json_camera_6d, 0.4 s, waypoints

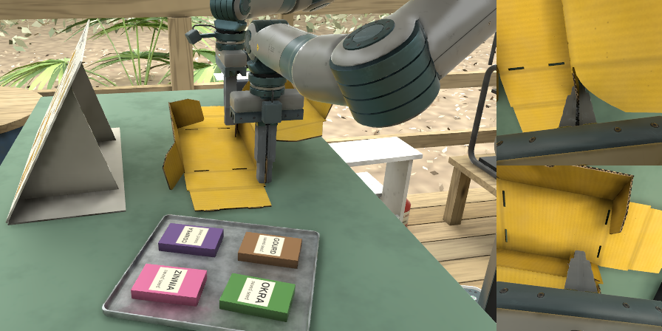R -43 -108 1138, -2 90 43, -22 -42 88, 0. L 31 19 953, -2 91 41, 97 -8 22, 2. Base. Camera 434, 1 -91 -42
{"right": {"position": [-0.043, -0.108, 1.138], "rotation": [-0.976, 0.074, -0.204, -0.216, -0.420, 0.881], "gripper": 0.000}, "left": {"position": [0.031, 0.019, 0.953], "rotation": [-0.232, -0.407, 0.884, 0.973, -0.078, 0.219], "gripper": 0.002}, "base": [0.000, 0.000, 0.000]}

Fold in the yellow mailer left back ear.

{"right": {"position": [-0.078, -0.119, 1.162], "rotation": [-0.976, 0.080, -0.201, -0.216, -0.416, 0.883], "gripper": 0.000}, "left": {"position": [0.034, 0.029, 0.958], "rotation": [-0.222, -0.393, 0.893, 0.975, -0.086, 0.204], "gripper": 0.000}, "base": [0.000, 0.000, 0.000]}
